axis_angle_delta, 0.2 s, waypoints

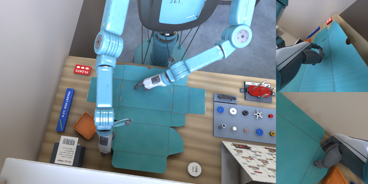R 681 -389 37, -16 6 -98, 92 -35 -17, 50, tips 15 15 125, 21 79 125, 4 79 125. L 432 -186 0, 2 -15 -99, -13 98 -15, 0, tips 33 -78 95, 29 -110 121, 5 -40 64. Base. Camera 785 -275 969, -33 4 -94, 11 99 0

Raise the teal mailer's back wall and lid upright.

right position: -0.8 0.1 -0.3; rotation: -0.64 -0.76 -0.02 0.2; thumb: 0.0 0.0 0.0; index: 0.0 0.0 0.0; middle: 0.0 0.0 0.0
left position: -0.3 0.5 -1.0; rotation: 0.97 0.05 -0.22 2.8; thumb: 0.0 0.0 0.0; index: 0.1 1.8 0.5; middle: 0.0 0.0 0.0
base: 0.0 0.0 0.0
